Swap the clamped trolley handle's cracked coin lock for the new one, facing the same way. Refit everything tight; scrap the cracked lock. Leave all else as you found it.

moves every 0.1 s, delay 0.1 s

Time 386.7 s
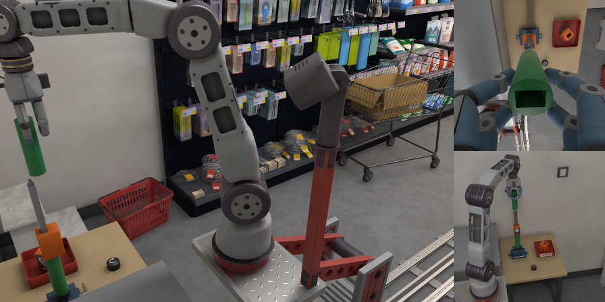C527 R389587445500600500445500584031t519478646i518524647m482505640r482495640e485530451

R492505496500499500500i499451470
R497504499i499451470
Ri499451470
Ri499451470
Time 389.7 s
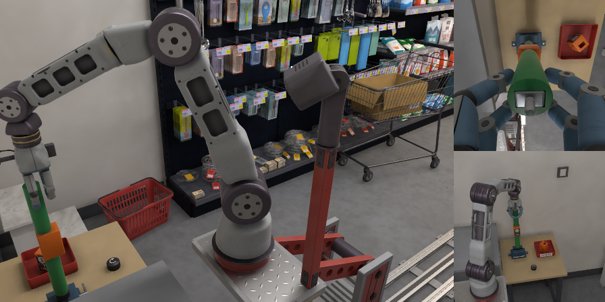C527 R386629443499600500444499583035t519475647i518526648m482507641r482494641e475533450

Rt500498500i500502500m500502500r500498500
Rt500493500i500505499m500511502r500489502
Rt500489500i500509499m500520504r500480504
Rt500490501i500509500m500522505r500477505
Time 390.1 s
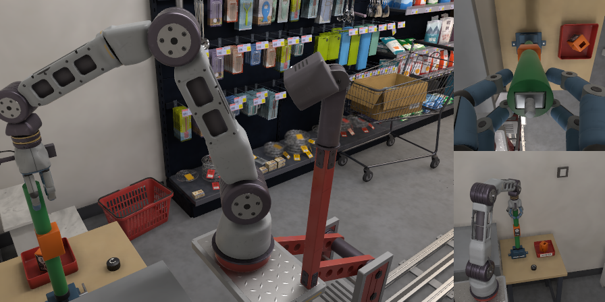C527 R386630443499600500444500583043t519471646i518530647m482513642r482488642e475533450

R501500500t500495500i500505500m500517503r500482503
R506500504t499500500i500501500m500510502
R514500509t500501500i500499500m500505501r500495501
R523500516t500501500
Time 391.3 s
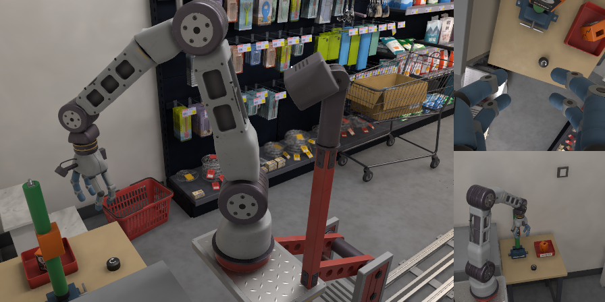C527 R410648466499600500415499552053t519466647i518534647m482534646r482467647e488529456

R502556522500470500500t500501500i500499500m500499500r500502500
R498557520501470500500t500499501i500502501r500497501
R496558519501471500500t500501500r500499500
R494557517500471500500
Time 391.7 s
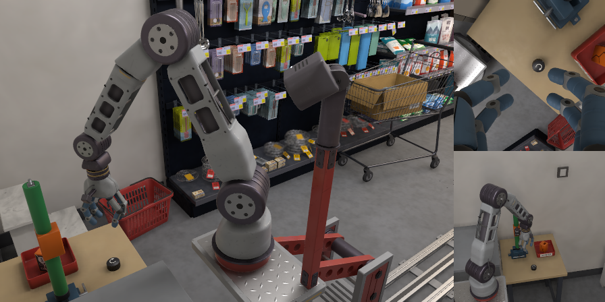C527 R410673476500600500400500510047t519469647i518531647m482531646r482470647e471535462

R493557516500471500500
R492557515501470501500
R491555513501471501500
R491547510500474500500
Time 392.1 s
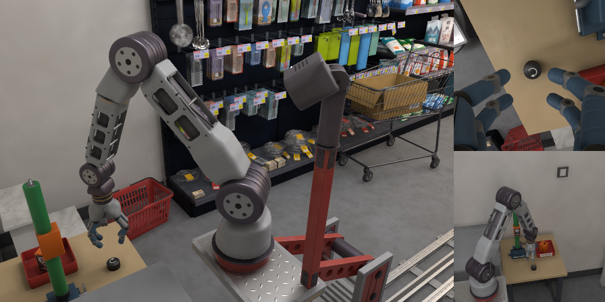C527 R407699483500600500406500466046t519469646i518531647m482531646r482469647e450548470

R492538508500478500500
R495528505500485501500
R497519503500493501500
R499509501500498500500
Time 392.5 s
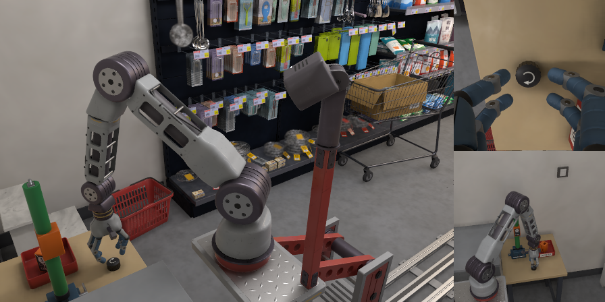C527 R404714486500600500419499441046t519469646i518531647m482531646r482469646e437561476

hold
hold
R501507500
R501515500
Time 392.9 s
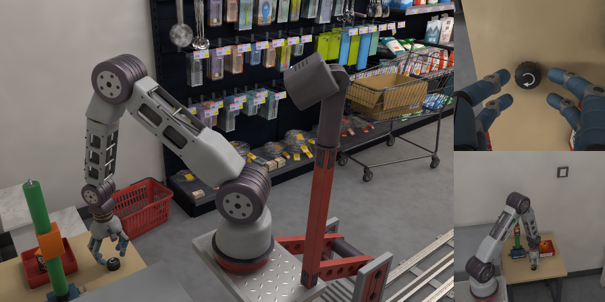C527 R404716486500600500420500441046t519469646i518531647m482531646r482469646e435563477

R501520500
R500520500t500501500i500498500m500499500r500502500
R500517500t500505500i500495500m500496500r500505500
R500512500t500508500i500491500m500492500r500508500
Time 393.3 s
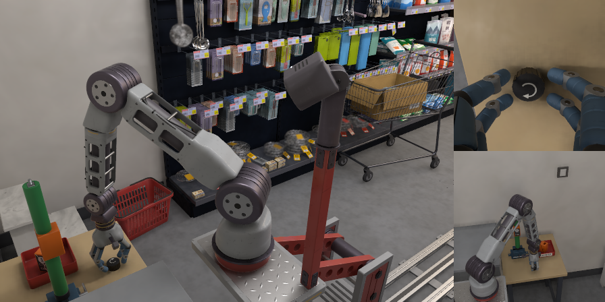C527 R405724486500600500419500441044t519470646i518530647m482531646r482470647e431569478

R500506500t500510500i500489500m500489500r500510500
Rt500505500i500495500m500494500r500505500
Rt500505500i500495500m500496500r500505500
Rt500503499i500495499m500496499r500504499
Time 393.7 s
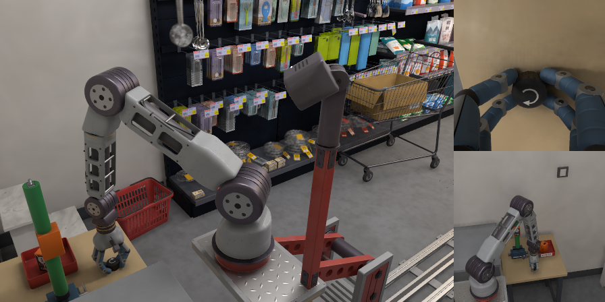C527 R405726486500600500419500441027t519478647i518521647m482523646r482478647e429572479

Rt500508497i500488495m500489496r500512496
Rt500512495i500481492m500481493r500518493
R500499500t500513495i500481492m500481493r500519493
R500491500
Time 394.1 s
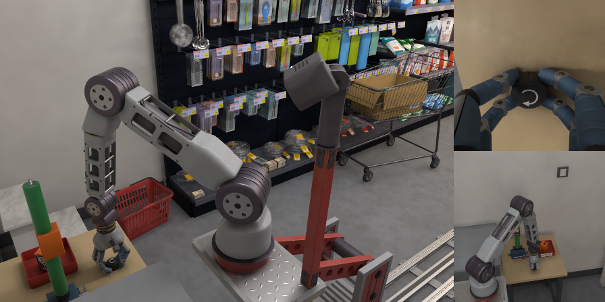C527 R405726486500600500419500441022t519481646i518519646m482520645r482480646e429572479

R500481500501499500500i500483494m500484494
R500470500501496500500r500518493
R500459500500491500500
R500449499500482500500
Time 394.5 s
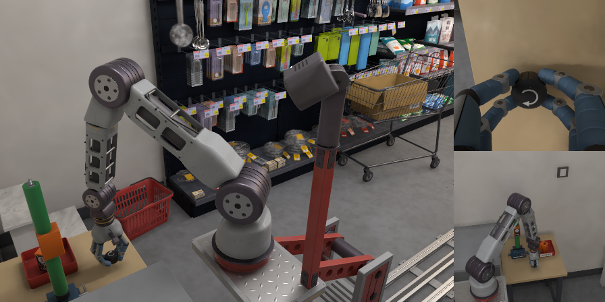C527 R404716486500600500422500437022t519481646i518519646m482520645r482480646e433566477

R499443497500475500500
R498439496500470499500
R498438495500468499500
R497438493500468500500
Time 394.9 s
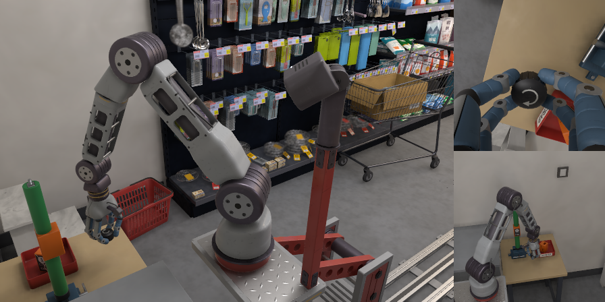C527 R404691485500600500452500412022t519481646i518519646m482520645r482480646e449549471

R496439492500468500500
R495439490500467499500
R494440488500467499500
R492441486500468499500
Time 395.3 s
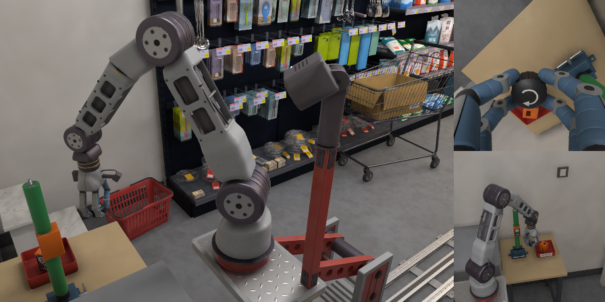C527 R402664481499600500500500400022t519481646i518519646m482520645r482480646e468537464

R491441483500468500500
R489442479500467500500
R488444477500467499500
R486447473500468499500
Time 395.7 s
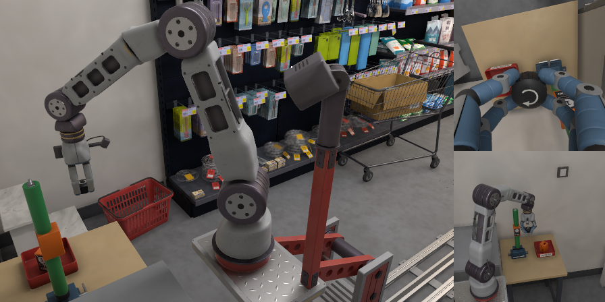C527 R398638472499600501548501412022t519481646i518519646m482520645r482480646e481531459

R484449469499468500500
R482454464499467500500
R480460461500467500500
R479470460500468500500
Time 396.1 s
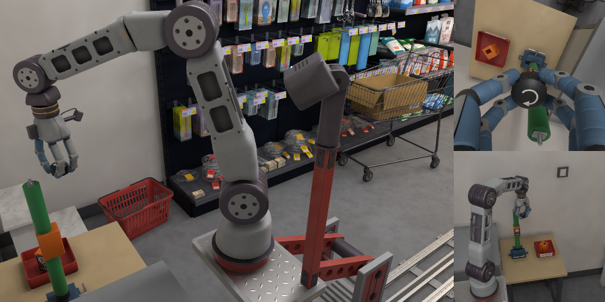C527 R391616458499600500584501446022t519481646i518519646m482520645r482480646e484530455

R481479462500470499500
R484490469500476499500
R488499477499484500500
R493508488499492501500
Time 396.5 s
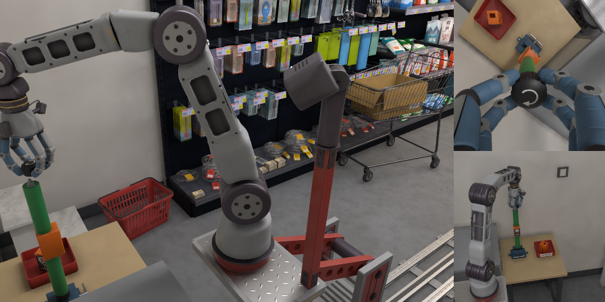C527 R383608443500600501599500483022t519481646i518519646m482520645r482480646e478532450

R498513496
R500513499
R500510500500500500500
hold
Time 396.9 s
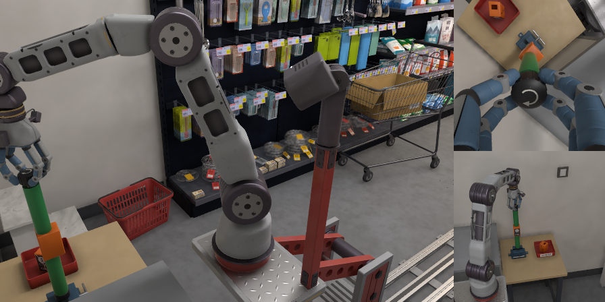C527 R382613441499600500599501488022t519481646i518519646m482520645r482480646e476533449

hold
hold
R500501499499523500500
R500501499499547500500
R500501499500555500500
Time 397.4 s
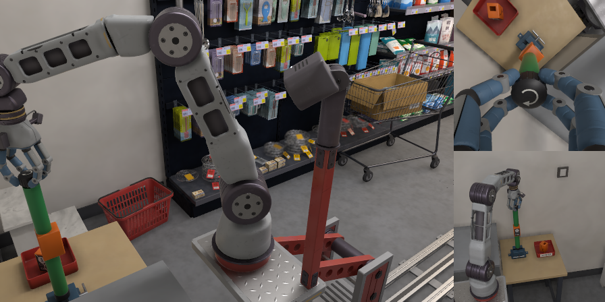C527 R382614441499600500597501475022t519481646i518519646m482519645r482481646e475533449

R500501499500556500500
R500501499500556500500
R500501499499556500500
R500501499499556500500
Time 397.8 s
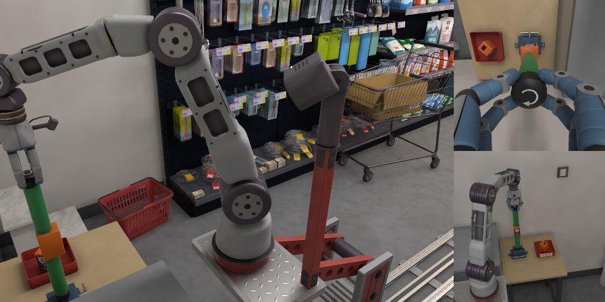C527 R382614441500600500547501412021t519481646i518519646m482519645r482480646e475533449

R500501499500557500500
R500501499500557500500
R500501499500556500500
R500501500499556500500
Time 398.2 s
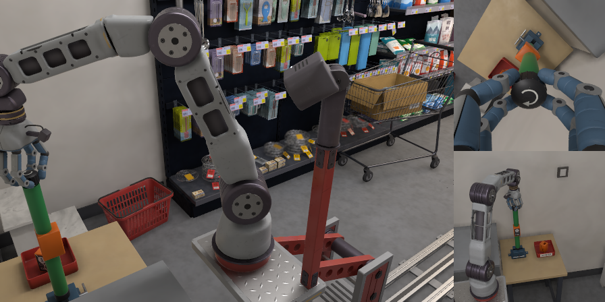C527 R382614441500600500466500406021t519481646i518518646m482519645r482480646e475533449

R501501500499556500500
R501501499500556500500
R501501499500556500500
R501501499500556500500
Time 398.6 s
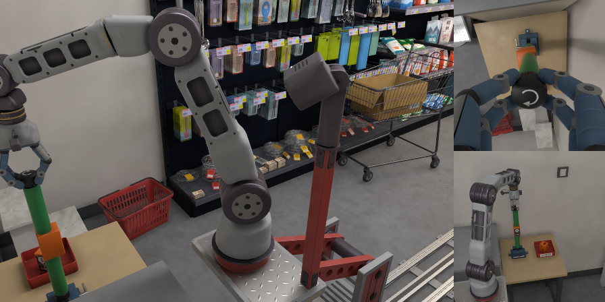C527 R382614441500600500408500462021t519481646i518519646m482519645r482481646e475533449

R501501499500556500500
R500501499500556500500
R500501499500556500500
R501501499500556500500t499511496i501483494m501484495r501518493
